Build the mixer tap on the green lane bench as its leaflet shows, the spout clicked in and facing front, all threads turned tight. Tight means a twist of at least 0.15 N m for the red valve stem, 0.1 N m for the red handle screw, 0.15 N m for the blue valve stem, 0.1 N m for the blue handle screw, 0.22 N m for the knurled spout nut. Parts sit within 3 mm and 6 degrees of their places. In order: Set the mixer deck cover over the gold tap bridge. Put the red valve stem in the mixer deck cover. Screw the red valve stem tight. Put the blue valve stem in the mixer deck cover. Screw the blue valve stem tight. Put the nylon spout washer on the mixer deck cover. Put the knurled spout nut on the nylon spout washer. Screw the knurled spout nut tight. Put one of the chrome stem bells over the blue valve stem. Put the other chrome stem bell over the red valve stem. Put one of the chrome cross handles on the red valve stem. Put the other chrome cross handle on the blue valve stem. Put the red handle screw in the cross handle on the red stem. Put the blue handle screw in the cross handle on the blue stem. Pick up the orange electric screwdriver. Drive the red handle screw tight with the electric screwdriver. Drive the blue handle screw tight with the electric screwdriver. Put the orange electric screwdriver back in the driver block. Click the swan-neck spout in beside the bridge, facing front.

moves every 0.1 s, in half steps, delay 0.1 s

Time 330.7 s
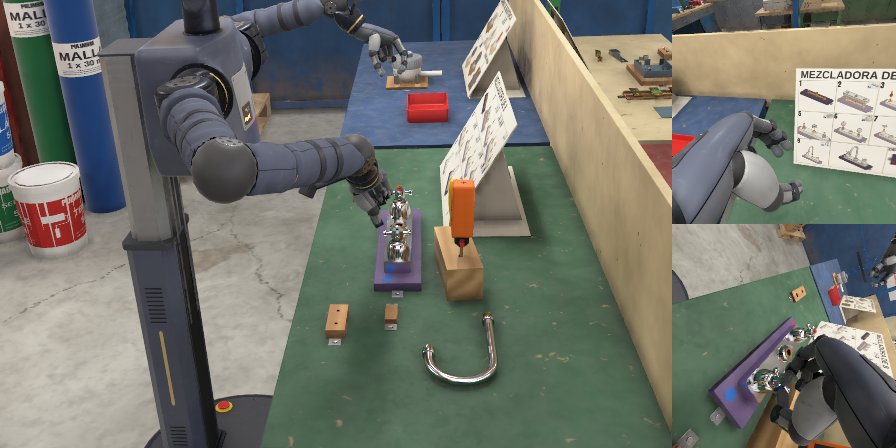C526 R509672610537593506483501599000t518534607i519555608m507543570r490541562l479539556e453606522 L524638762520587454408500461038t515479624i523426625m506427626r490459566l479461560e415616791

R537498550e567488537
R526504536
R517504522
R507504510
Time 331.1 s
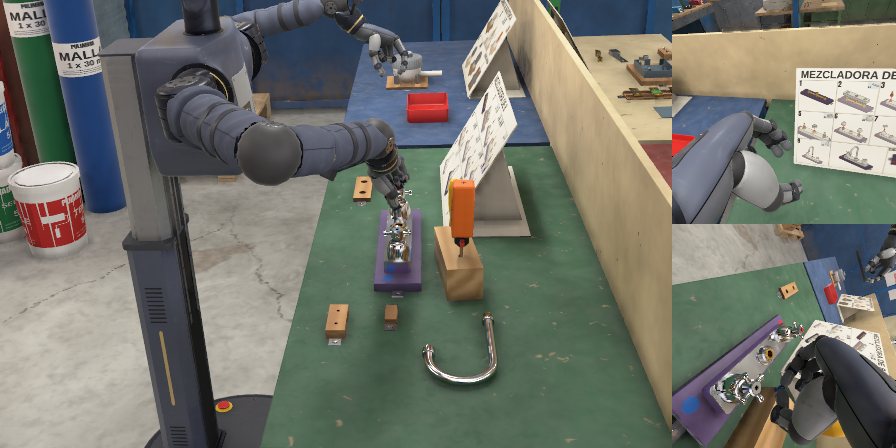C526 R517670621537593506483501599000t518534607i519554608m507543570r490541562l479539556e467604529 L524639762519587454408500461038t515479624i523426625m506427626r490459566l479461560e415616791

hold
hold
hold
hold
R500504500
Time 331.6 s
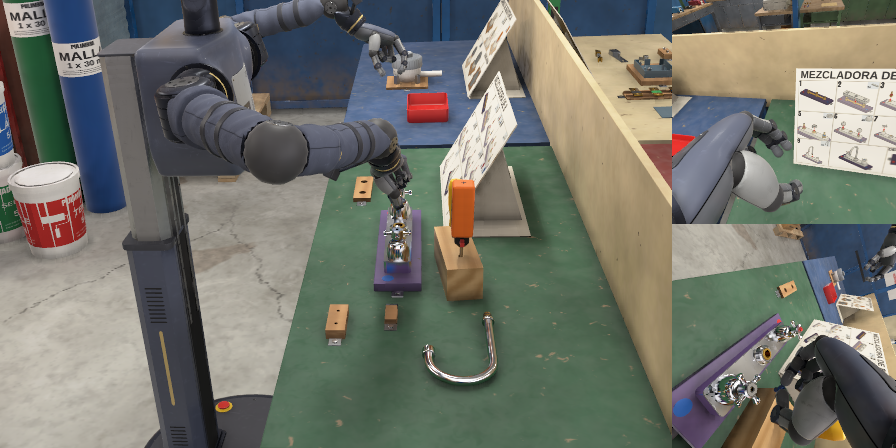C526 R518671622537593506483500599000t518534607i519554608m507543570r490541562l479539556e469604530 L524638762519587454408500461038t515479624i523426625m506427626r490459566l479461560e415616791

R500512500
R500526500
R500536500
R500540500
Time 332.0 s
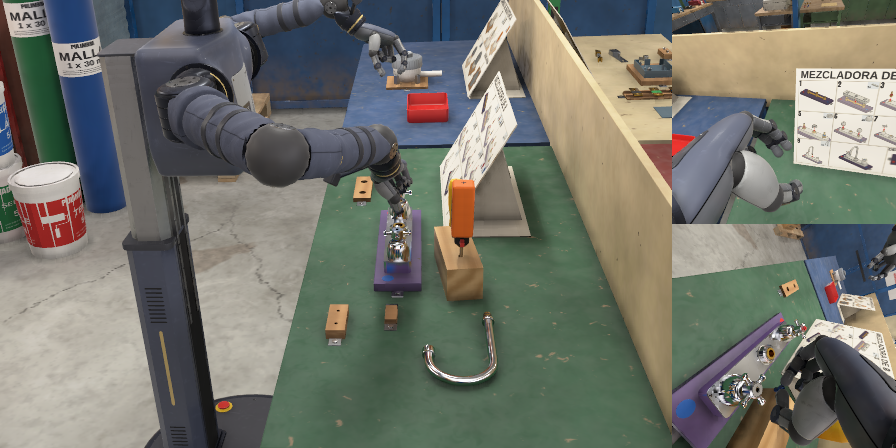C526 R518675622537593506483500599000t518534607i519554608m507543570r490541562l479539556e469606530 L524638762519587454408500461038t515479624i523426625m506427626r490459566l479461560e415616791

R500536500
R500524500
R499514499
R500508500
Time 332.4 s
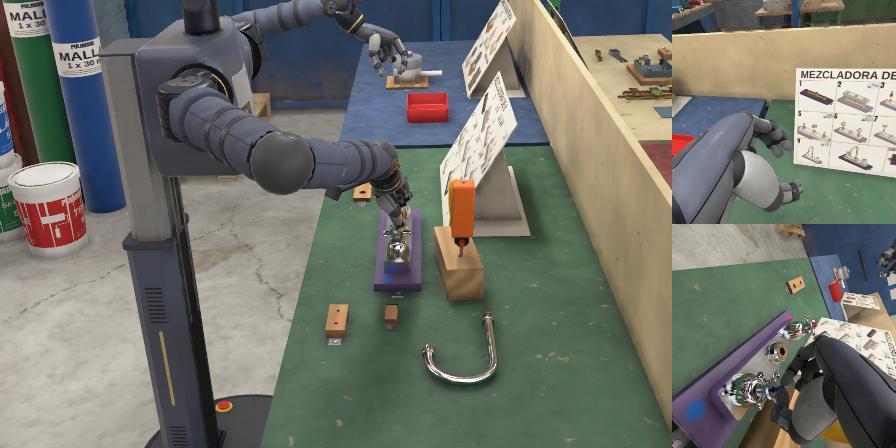C526 R518681622537593506483500599000t518534607i519555608m507543570r490541562l479539556e470609531 L524638762519587454408500461038t515479624i523426625m506427626r490459566l479461560e415616791

hold
R500506500
hold
hold
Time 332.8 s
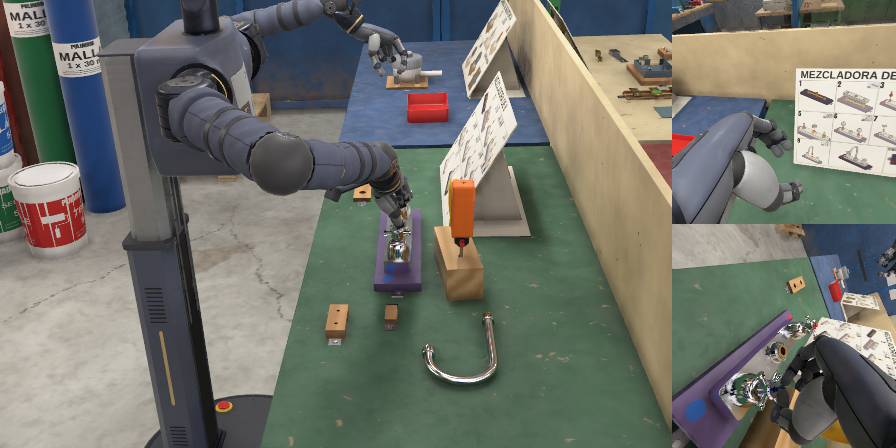C526 R518681622538592506483500599000t517534606i519555608m507543570r490541562l479539556e470609531 L524638762520587454408500461038t515479624i523426625m506427626r490459566l479461560e415616791

hold
R499498499
R499490499
R500482500
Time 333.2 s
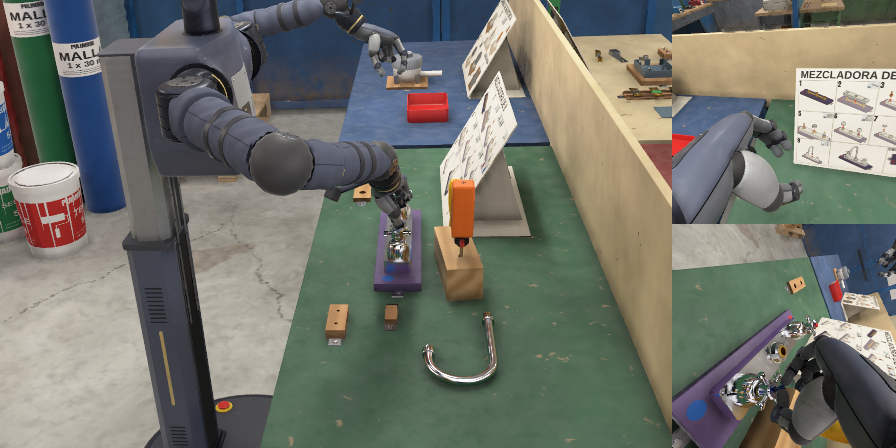C526 R518681622537593506483501599000t518534607i519555608m507543570r490541562l479539556e470609531 L524639762519587454408500461038t515479624i523426625m506427626r490459566l479461560e415616791

R499476501
R500466500e497480500
R500460500
R500466500
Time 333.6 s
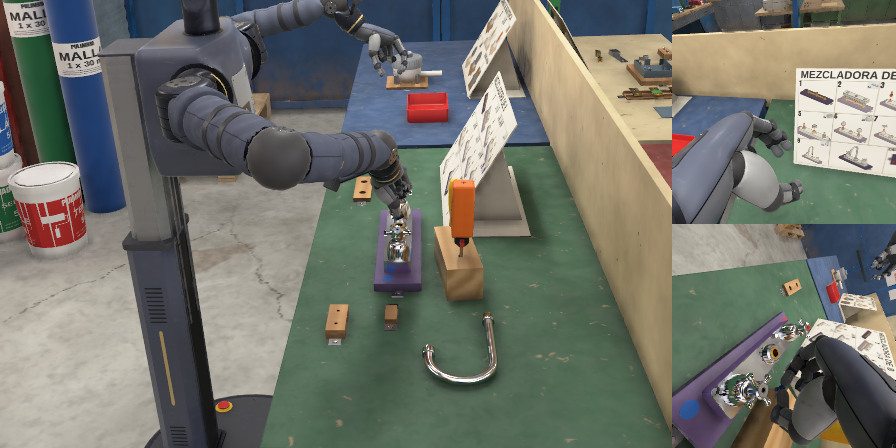C526 R518675622537593506483501599000t518534607i519555608m507543570r490541562l479539556e469607531 L524638762519587454408500461038t515479624i523426625m506427626r490459566l479461560e415616791

R500476500
R500488500
R500496500
hold
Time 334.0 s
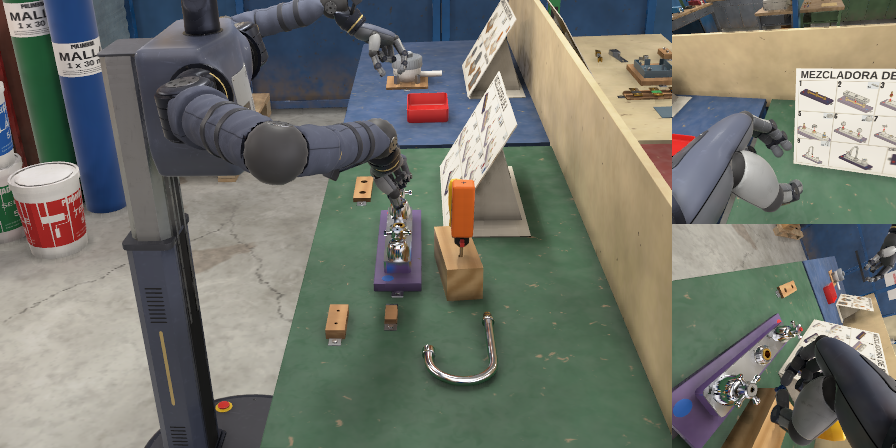C526 R518671622537593506483500599000t518534607i519555608m507543570r490541562l479539556e469604530 L524638762519587454408500461038t515479624i523426625m506427626r490459566l479461560e415616791

hold
R500506500
R500514500
R500528500
R501538501
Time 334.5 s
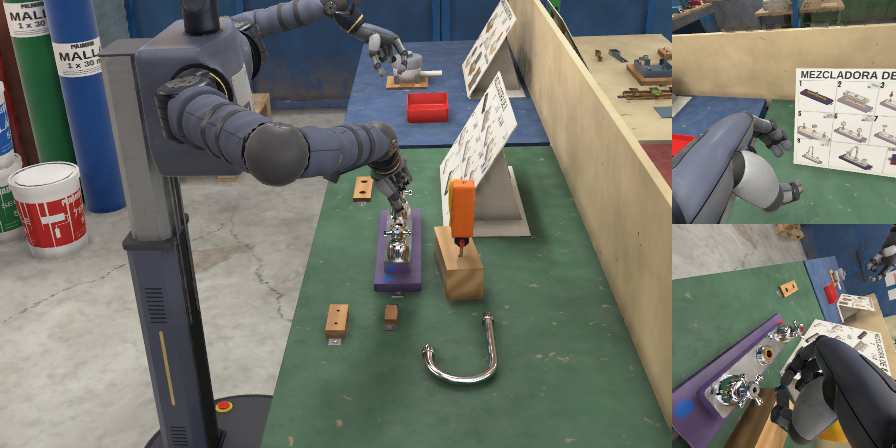C526 R518673622537593506483500599000t518534607i519555608m507543570r490541562l479539556e469605530 L524638762519587454408500461038t515479624i523426625m506427626r490459566l479461560e415616791

R500540500
R501536499
R500526500
R500516500
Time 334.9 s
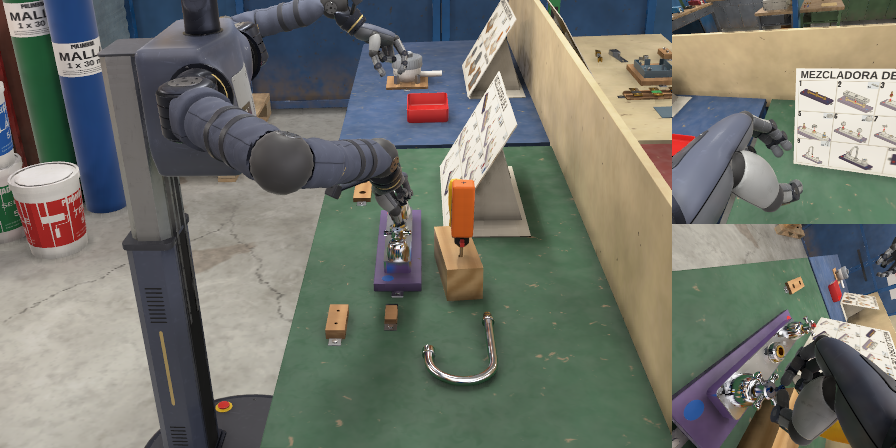C526 R519681622537593506483500599000t518534607i519555608m507543570r490541562l479539556e470609531 L524638762519587454408500461038t515479624i523426625m506427626r490459566l479461560e415616791

R500508500
R499508499
hold
R500508500
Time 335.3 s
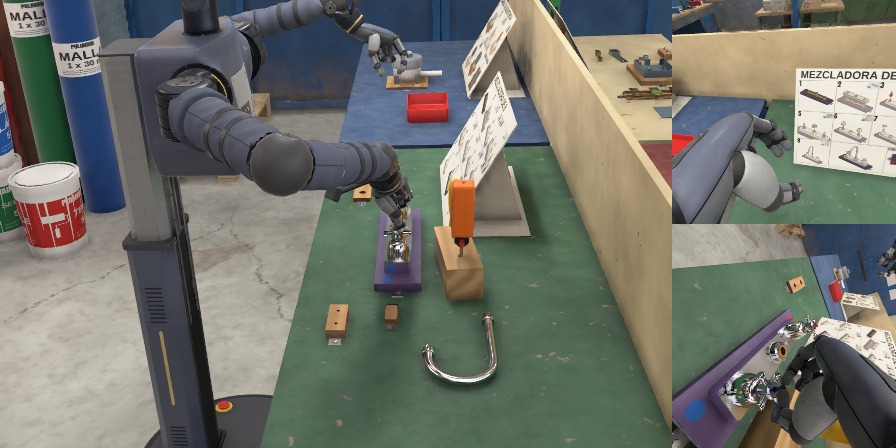C526 R519681622538592506483500599000t517534606i519555608m507543570r490541562l479539556e470610531 L524638762520587454408500461038t515479624i523426625m506427626r490459566l479461560e415616791

hold
hold
R499498499e501494501
R499488499e500488500
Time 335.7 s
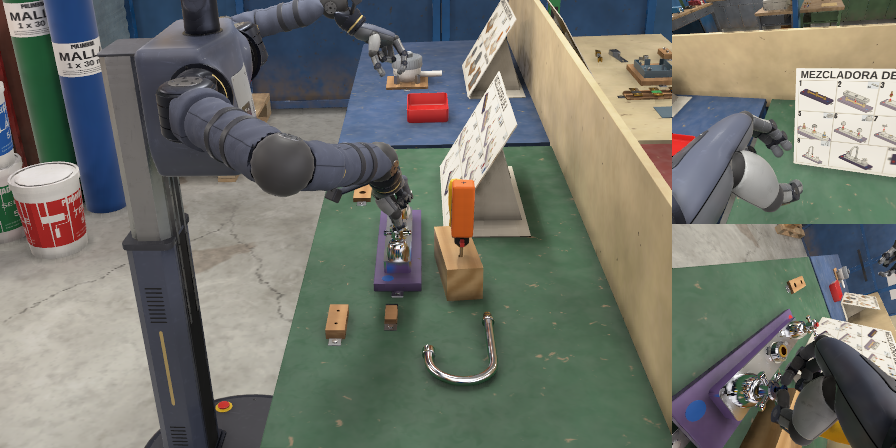C526 R518682622537593506483501599000t517535606i519554608m507543570r490541562l479539556e471610531 L524639762519587454408500461038t515479624i523426625m506427626r490459566l479461560e415616791

R500480500m500500499l500501499
R500478500t500502501i500499501m500500504r500500504l500500503
R500468500t500503501
R500460500t500504501
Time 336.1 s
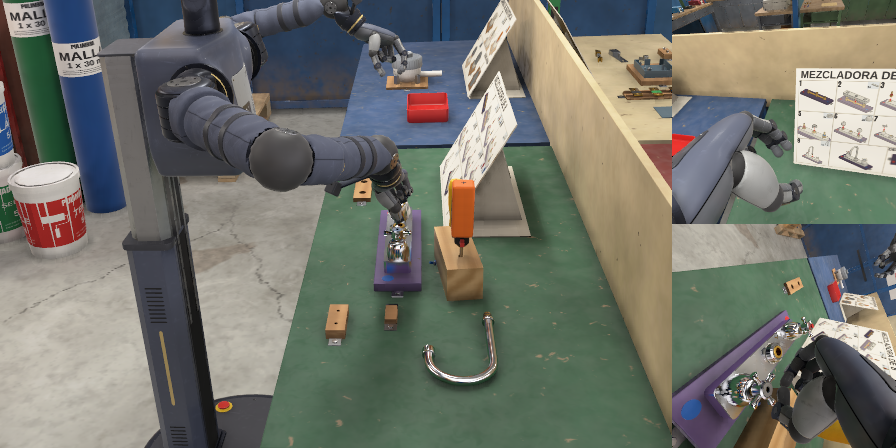C526 R519678622537593506483500599000t518538606i519552608m507543572r491540564l478539557e470608531 L524638762519587454408500461038t515479624i523426625m506427626r490459566l479461560e415616791

R500464500t500505500
R500476500t500500499i501498499
Rt500501498i501497498m500500499r500500499l501500499
Rm500500497r500500497l501501498
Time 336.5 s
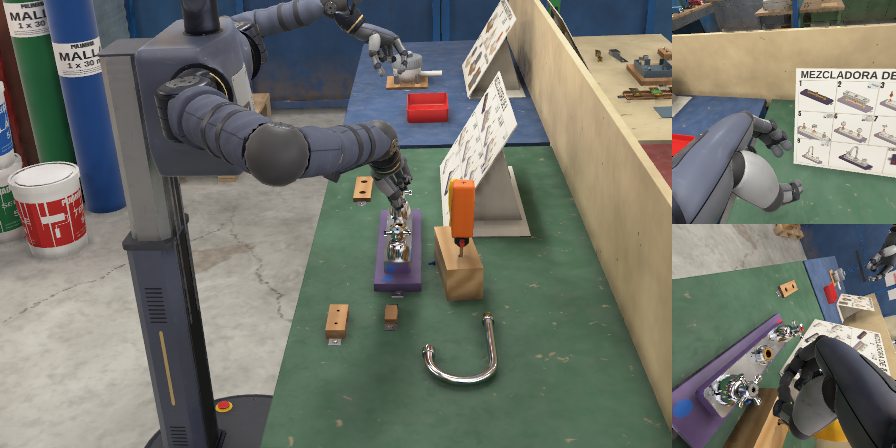C526 R519671622537593506483500599000t518540607i519552608m507543574r490541566l478539559e469605530 L524638762519587454408500461038t515479624i523426625m506427626r490459566l479461560e415616791

Rt500502499
R500500500t502502500i499501501l500500498
Rt520511501i498514510m499500514r500498504l500499500
Rt538526496i498554511m497521544r499503530l501498510
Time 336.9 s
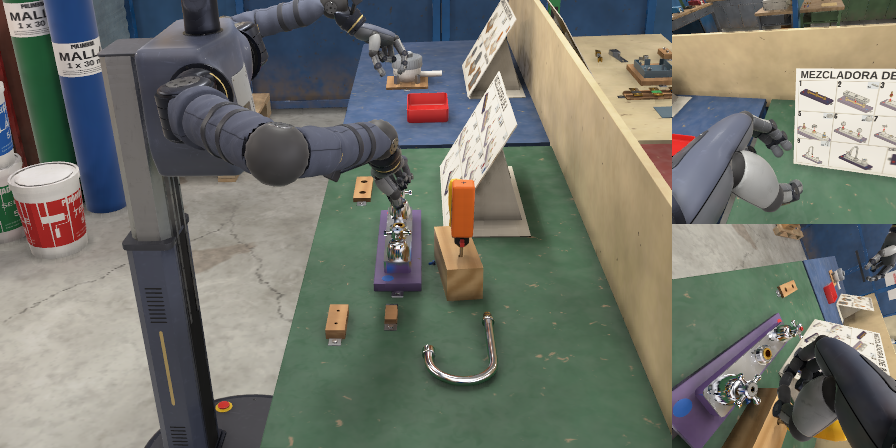C526 R519671622537593506483500599000t519540606i519552609m507543571r491540563l479540557e469605530 L524638762519587454408500461038t515479624i523426625m506427626r490459566l479461560e415616791

Rt542539484i501576497m495572551r494540556l494514539
Rt526546473i506567484m498604518r490594537l483556544
Rt503542470i509540478m501583491r491599504l480579519
Rt491527480r498565479l484566492
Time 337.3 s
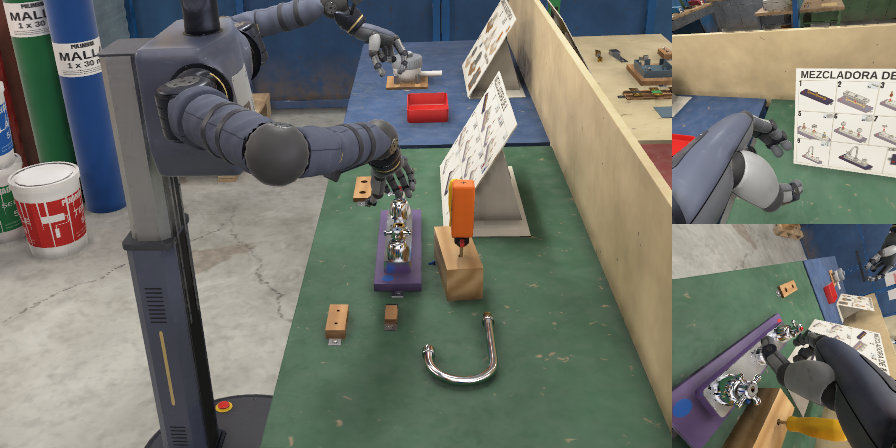C526 R519671622537593506483500599030t567584589i521631608m502627621r482603621l468570605e469605530 L524638762519587454408500461038t515479624i523426625m506427626r490459566l479461560e415616791

Rt489513490i504501499m501510491r502513492l495532483
Rt493500503i502491509m500486509r503493505l499509492
Rt494490512i502485513m500429515r504450519l503484510
Rt489482517i502476516m501397481r506409493l512439511
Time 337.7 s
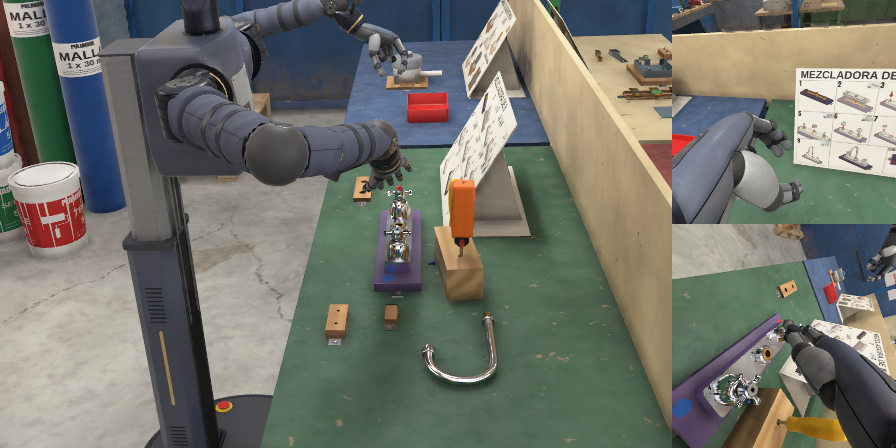C526 R519671622537593506483500599019t555602577i527634606m504638614r483633608l459619589e469605530 L524638762519587454408500461038t515479624i523426625m506427626r490459566l479461560e415616791

Rt481478516i502482511m501417446r506412455l518420479
Rt483485508m501463447r505451441l514441454
Rt489492504i500494503r502489460l509479458
Rt497497500i500496502m500500493r500500486l503499484
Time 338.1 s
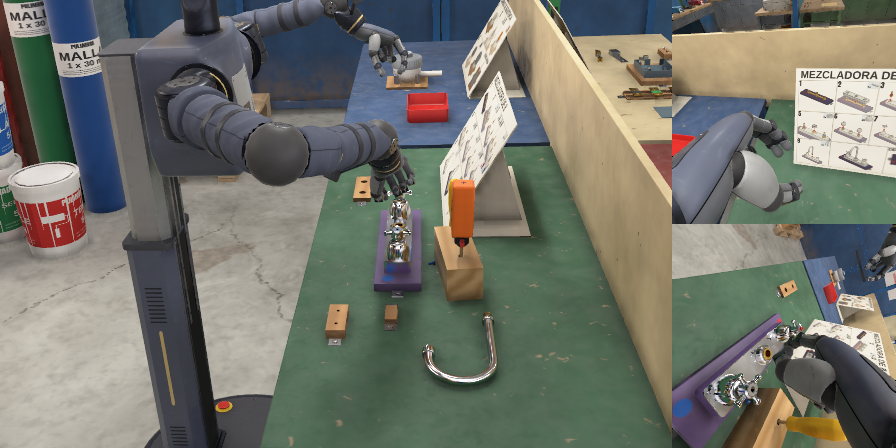C526 R519671622537593506483500599000t535580594i529614619m505540571r490537568l477537565e469605530 L524638762519587454408500461038t515479624i523426625m506427626r490459566l479461560e415616791

Rt499498500m500500494r500500495l501501495
Rl500500497 Lt503499500i501497501m500499500
Rm500500497 Lt526486499i501484500m500488502r500501504l500500501
Lt547465487i502461494m500462501r499496529l500501511
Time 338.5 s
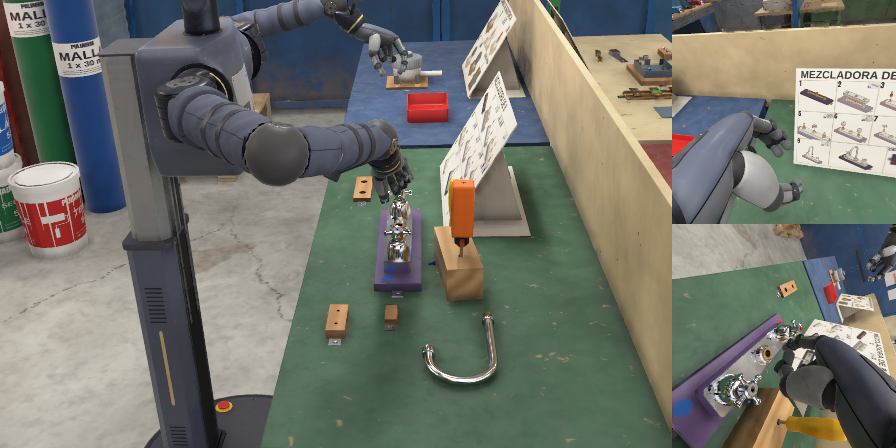C526 R519671622537593506483500599000t533578594i529610621m505540564r490537559l478537555e469605530 L524638762519587454408500461039t517479624i524424626m506426626r490459566l479461560e415616791

Lt548446470i502443479m499441491r494458553l493482538
Lt523437457i502453477m498443482r492405533l484439539
Lt495447460m498463481r491402501l478420513
Lt486469475i500490492r498437478l486439491
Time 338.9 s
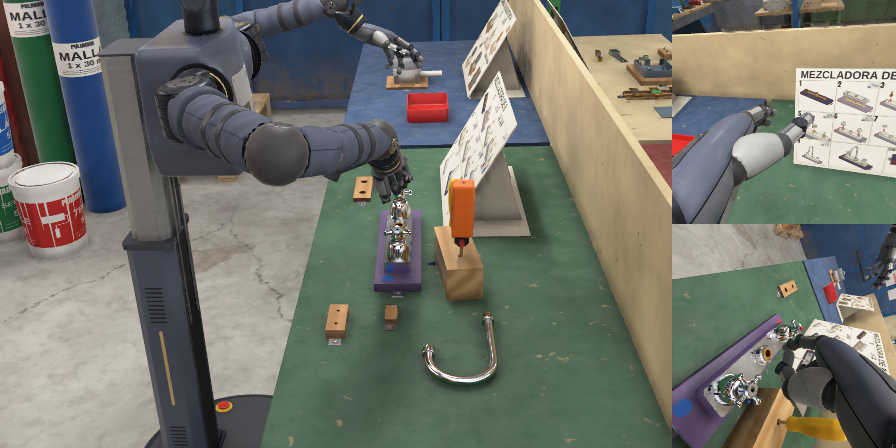C526 R519671622537593506483500599000t533578594i529610621m505540564r490537559l478537555e469605530 L524638762519587454408500461039t572418590i526366606m505362616r483394620l467425605e415616791

Lt492490493i500495495m500491492r502489492l495477488
Lt499504506i501504504m500515510r502508506l499495496
Lt494511514i502514511m500572515r503550520l501513508
Lt484517517i503520515m501605481r506591494l511556510
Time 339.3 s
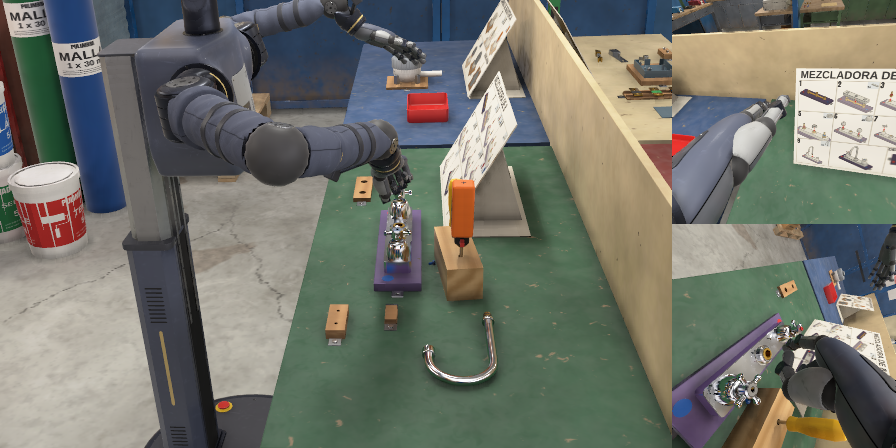C526 R519671622537593506483500599000t533578594i529610621m505540564r490537559l478537555e469605530 L524638762519587454408500461024t560401579i527362603m505362615r483367608l458383591e415616791

Lt475518513i502523514m501584445r507588456l519578480
Lt480513506m501537446r503550441l516561456
Lt488507503i500510505m500505474r501511459
Lt497502501m500500493l503501479
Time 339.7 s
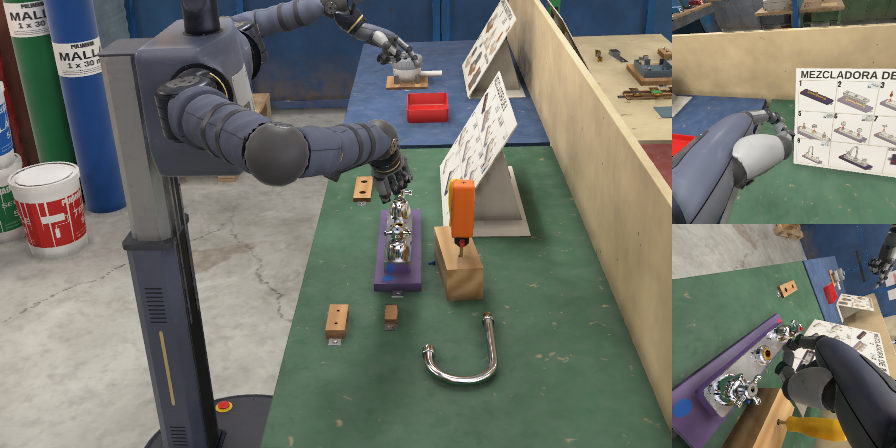C526 R519671622537593506483500599000t533578594i529610621m505540564r490537559l478537555e469605530 L524638762519587454408500461000t535420594i529387619m505461570r490463568l477463567e415616791

Lt500502500m500499495r500500495l501499493
R500500494501504501500 L500502494500502500500t500501499i499501501l500499496
R498498487501512504500 L500504480503504500500
R497496472500524508500 L498510456507510501500
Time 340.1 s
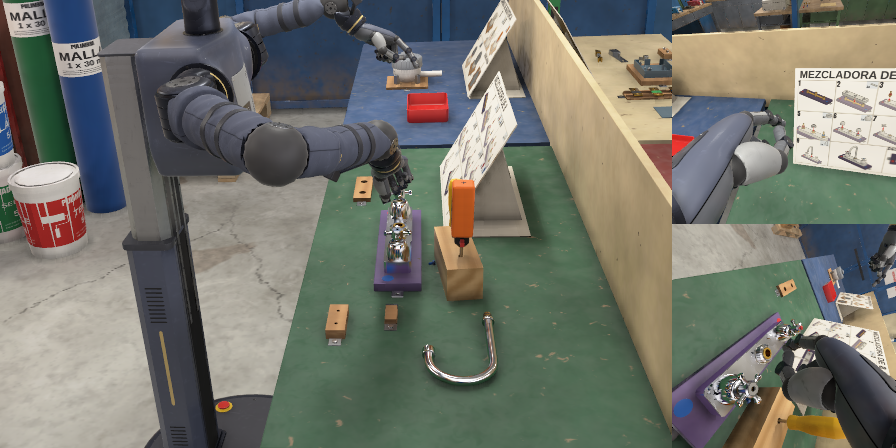C526 R519671622537593506486500599000t533578594i529610621m505540564r490537559l478537555e468605530 L524639761519587454408500462000t533422594i529390621m505460564r490463559l478462555e415616791

R495492451502540516500 L496516427510516501500
R495492434505554521500 L496524401511520503500
R495494422505562524500 L496530381516524504500e561486512
R496500421505568524500 L494532371517528505500e582484513
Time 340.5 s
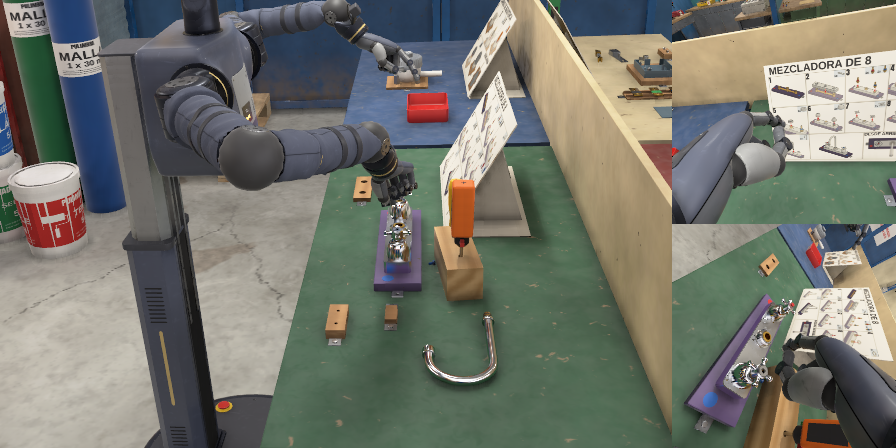C526 R517670610525597498518498598000t533578594i529610621m505540564r490537559l478537555e460604525 L523643744512591459404501474000t533422594i528390622m505460564r490463559l478462554e420614793

R500514425507572521500 L495532370517528503500
R503528431510572518500 L495534370517528503500
R508544435510572515500 L495534370517528503500
R511554443510568513500 L495532370517528503500
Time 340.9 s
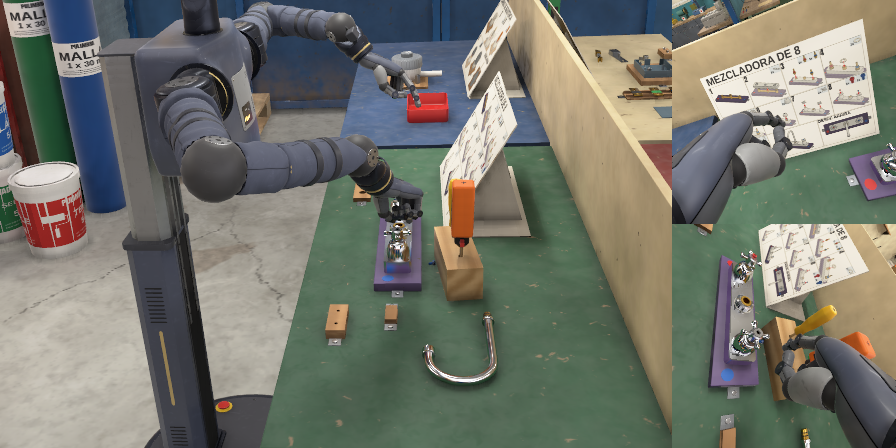C526 R516674594508600496565498576000t533578594i529610621m505540564r490537559l478537555e447606520 L521650716503595470400501495000t533422594i528390622m505460564r490463559l478462554e441609794

R514556455509558508500 L497532369517528500500e666478450
R514556469506544506500 L494532369517528497500e667480428
R513556484504526504500 L491532369517530497500e661486406
R511554497501514501500e528512508 L491534369517530497500e651494388
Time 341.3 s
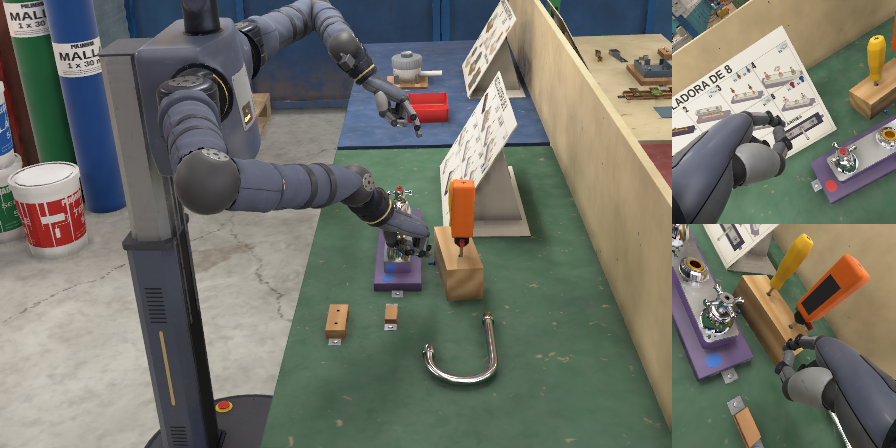C526 R519686586501600500589499545000t533578594i529610621m505540564r490537559l478537555e444610520 L519658689499599483401501516000t533422594i528390622m505460564r490463559l478462554e476604784

R511554503 L494534369517528497500e635498369
R513550507500500500500 L495536373515526496500e613504364
R510548507 L497542383513524496500e586512369
R509536506 L500550400510518496500
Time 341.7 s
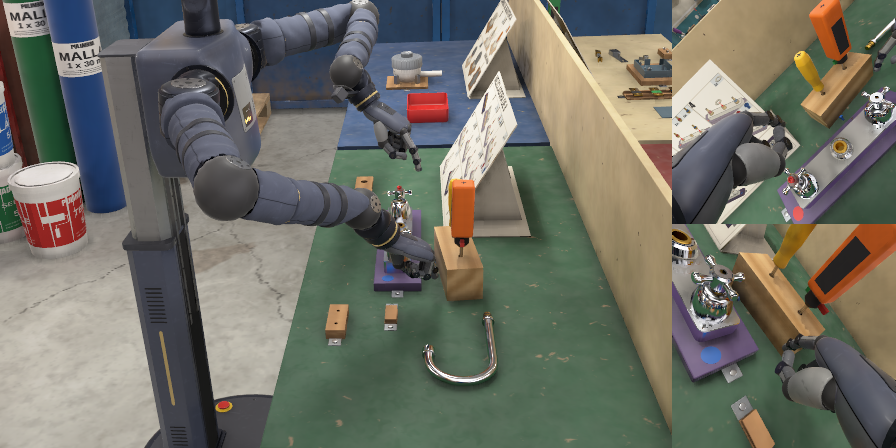C526 R521698586500600500591500542000t533578594i529610621m505540564r490537559l478537555e450614521 L518666662499600496407500536000t533422594i528390622m505460564r490463559l478462554e505604756

R506524506 L506562419506512497500
R503512503 L512570442
R501504501 L515570462500502500500
L514566477e505538472
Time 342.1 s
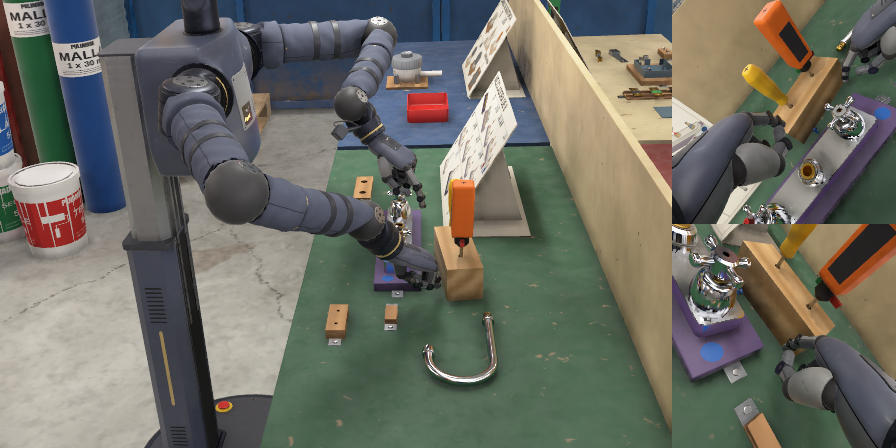C526 R522703587500600500591500542000t533578594i529610621m505540564r490537559l478537555e454616523 L519679646500600500409500542000t533422594i528390622m505460564r490463559l478462554e515611735

L511560489e501532482
L507550496e498530493
L506544500e497528497
L503534500
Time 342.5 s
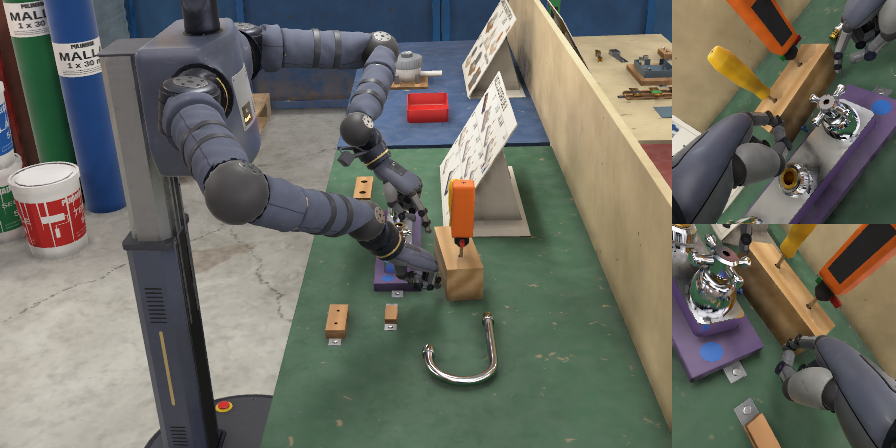C526 R522703587500600500591500542000t533578594i529610621m505540564r490537559l478537555e454616523 L522691643500600500410500543000t533422594i528390622m505460564r490463559l478462554e515619730

L501524501
L501514501
hold
L500500500
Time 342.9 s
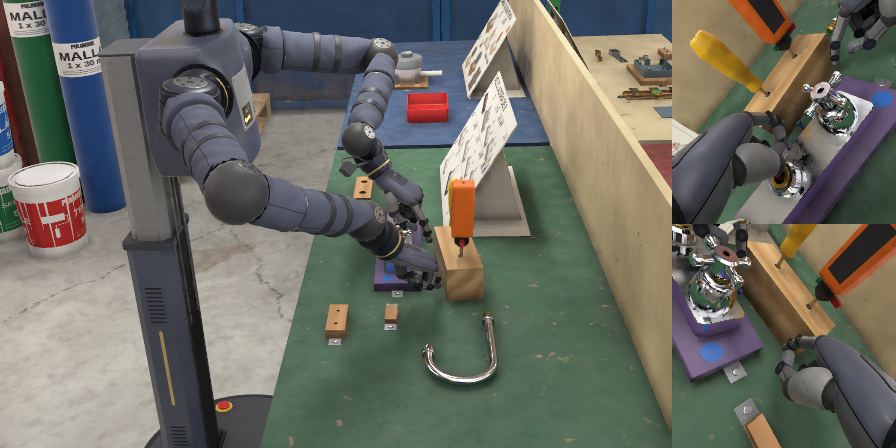C526 R522703587500600500591500542000t533578594i529610621m505540564r490537559l478537555e453617523 L522696643500600500410500543000t533422594i528390622m505460564r490463559l478462554e515622730

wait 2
R503500503 L506498500
R506500503 L510498501
R509500503 L514500503
R509500503 L516500501
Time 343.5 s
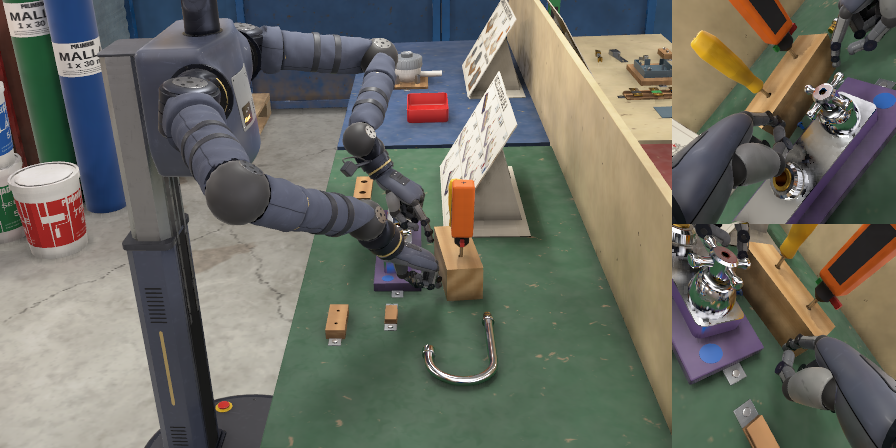C526 R523703587500600500591500542000t533578594i529610621m505540564r490537559l478537555e454617523 L523696643500600500410500543000t533422594i528390622m505460564r490463559l478462554e515622730

R510498504 L518500501
R513500504 L524500504
R516500504 L528500505
R516500504 L530500504i500496498
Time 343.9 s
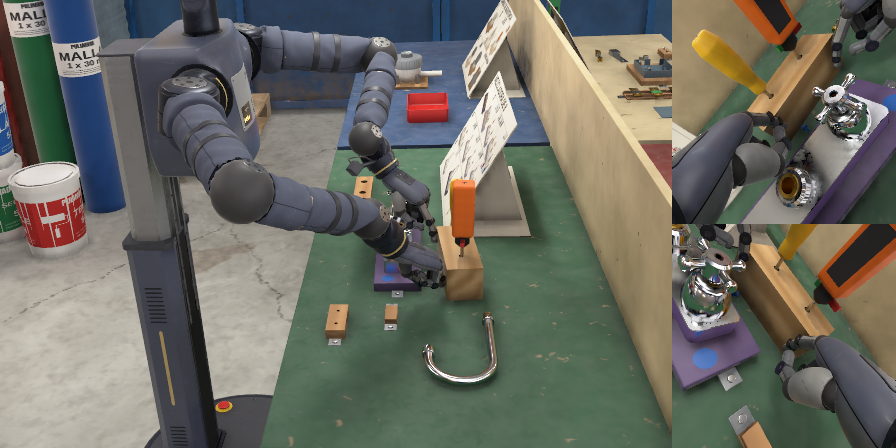C526 R525702588500600500591500542000t533578594i529610621m505540564r490537559l478537555e456617524 L526696644500600500410500543000t533422594i529394623m505460564r490463559l478462554e515622731

R517500503 L528500502i500495498e501490499
R516500504i499502500 L525500502i500494498
R516500504 L525500502
R516500504i499503499 L525500502i500495498
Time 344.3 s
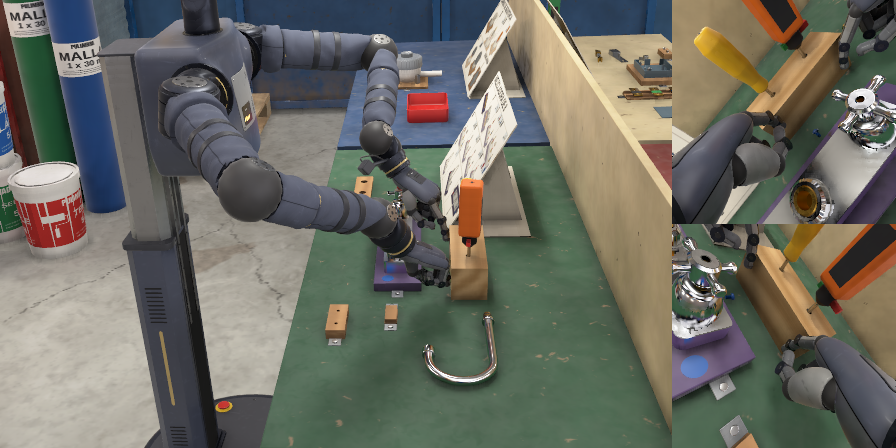C526 R528702589500600500591500543000t533578594i529608622m505540564r490537559l478537555e459617525 L532696644500600500410500543000t533422594i529391622m505460564r490463559l478462554e515620731

R514500503 L524498501
R513500504 L521500501
R511500503i499504498 L517500503
R509500503 L513500501i500498499
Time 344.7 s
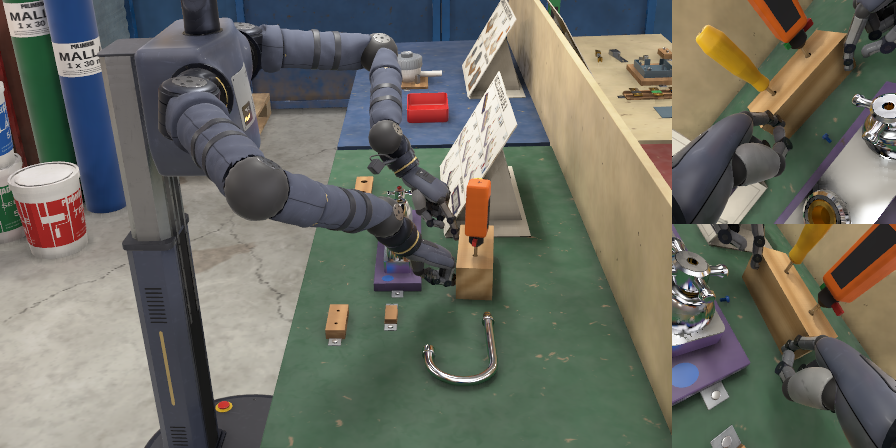C526 R531702589500600500590500543000t533578594i529608622m505540564r490537559l478537555e461617526 L537696644500600500410500543000t533422594i529389621m505460564r490463559l478462554e515620732

L510500501
R504500501 L507500501
Ri499504499 Li500498499
hold
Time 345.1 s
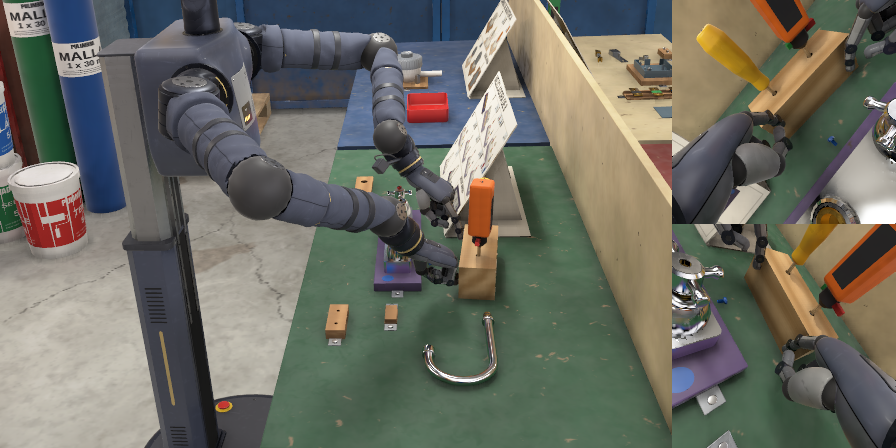C526 R532702590500600500591500543000t533578594i529609621m505540564r490537559l478537555e462617527 L539696645500600500410500543000t533422594i529389621m505460564r490463559l478462554e515620732

Ri499504499
Li500499500
hold
R497496500 L497496500
R490490499499500499500i500504498 L494490500i499500500
R479472493491492494500i500504498 L490474502
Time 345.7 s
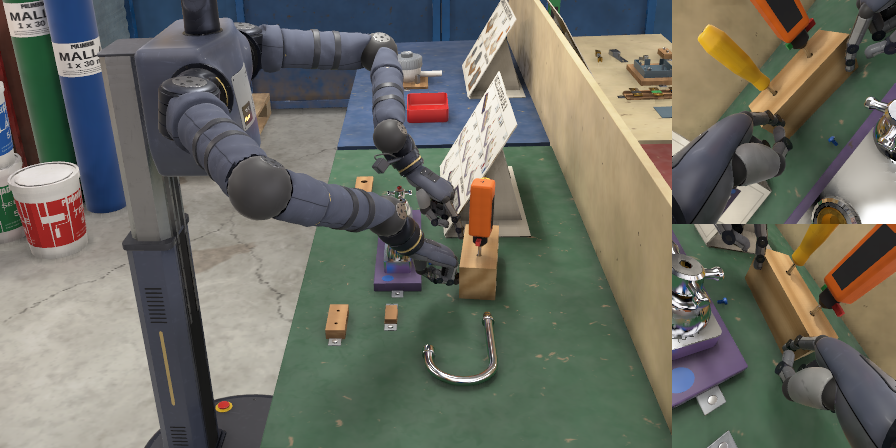C526 R532702590500600500590500543000t533578594i528611621m505540564r490537559l478537555e462617527 L539695645500600500410500543000t533422594i529388621m505460564r490463559l478462554e515620732

R466456486486484492500i501500500 L486456500i500501500e503466506
R456438479477474483500i500497501 L484436499500502500500i500501500
R452430475471466478500i500496501 L486426497501506499500
R457440478466460472500 L490432493501518499500
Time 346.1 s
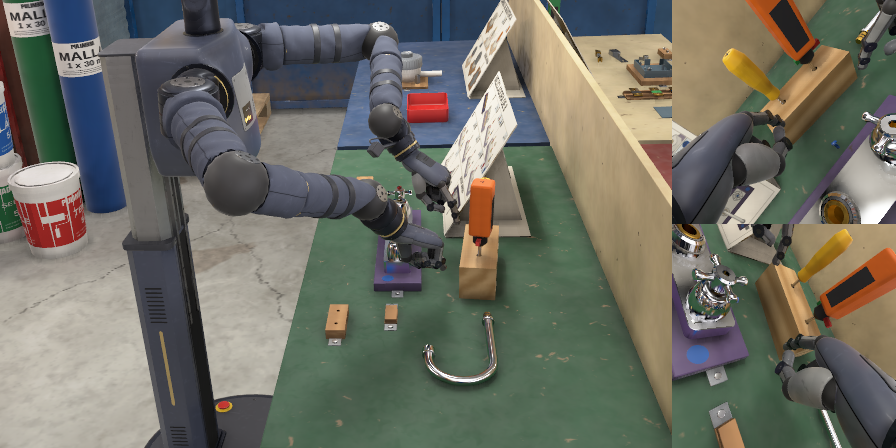C526 R525691586511599488583498555000t533578594i529611621m505540564r490537559l478537555e454613523 L536685645500600500410500543000t533422594i528390621m505460564r490463559l478462554e515614733

R466458486463458467500 L496448487503530500500
R477478495463458461500 L500468480504546499500e499464504
R486492500465458455500 L501486476504558496500e499470504
R487500502468458452500 L501496473504566496500e500476497
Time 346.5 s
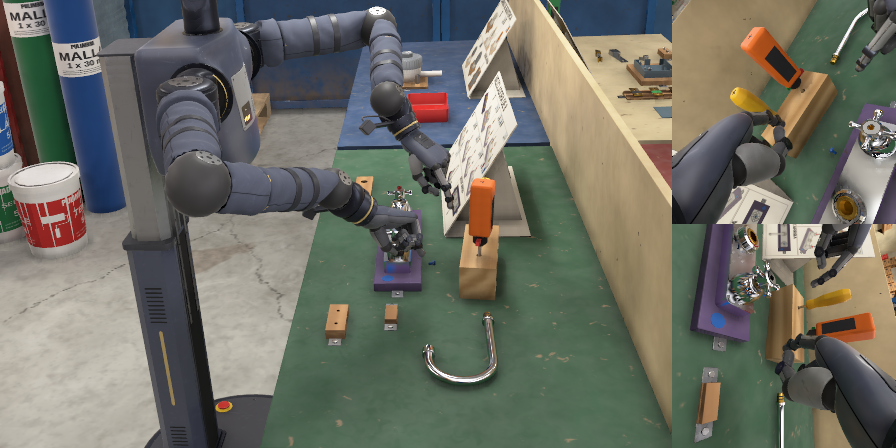C526 R519683583542585470562497579000t533578594i528610621m505540564r490537559l478537555e441611519 L535675642502600502425500566000t533422594i528390621m505460564r490463559l478462554e515605735

R487502499471460449500 L500500472504566496500e501476490
R490500499478464454500 L498500476501558496500
R490500499485470461500 L500500480501548496500
R493500499490472465500 L500500483501544496500
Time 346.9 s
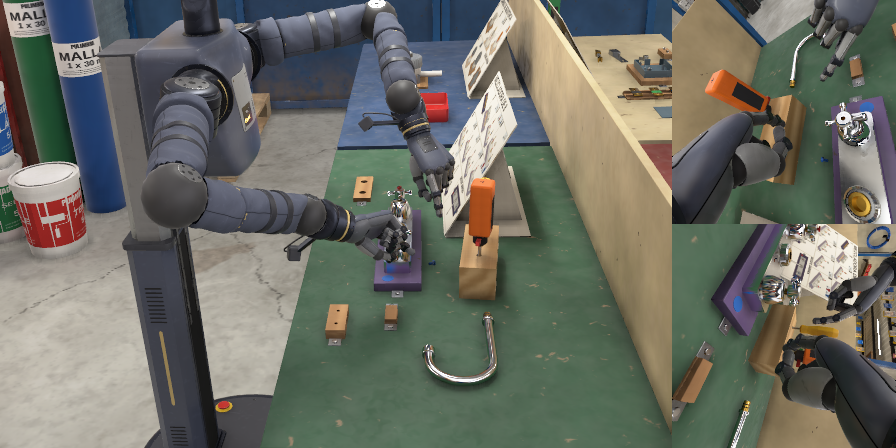C526 R518682583576559472536497593000t533578594i528610621m505540564r490537559l478537555e432614518 L535675636506600503461500592000t533422594i528390621m505460564r490463559l478462554e515600733

R496502499488474466500e475510500 L500502483500546494500
R497502497490476468500 L501500482500548494500
R494502497491476469500 L500500480500548494500
R496500499493480473500 L500502480501550496500
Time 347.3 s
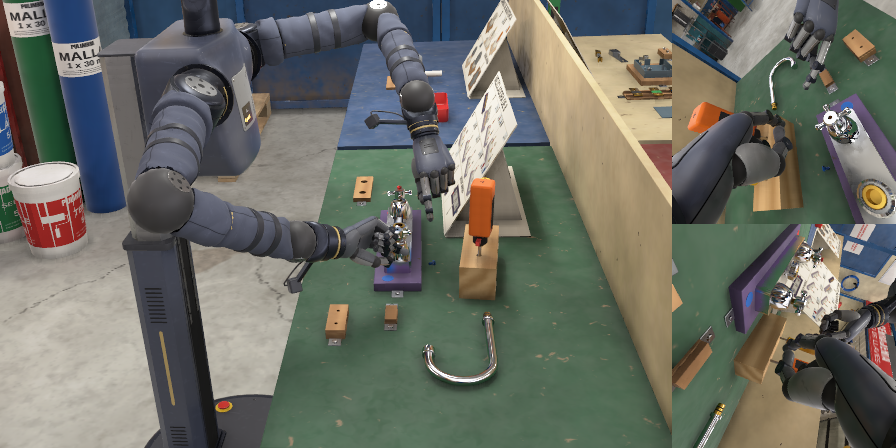C526 R518681583591537484518498598000t533578594i528610621m505540564r490537559l478537555e427616518 L535675632511599500494500600000t533422594i528390621m505460564r490463559l478462554e516600730

R497500500496486482500 L500500483500548497500
R499500501497492492500 L500500486499538496500
R500500503499496496500 L500500492499524496500
L500500497499512499500
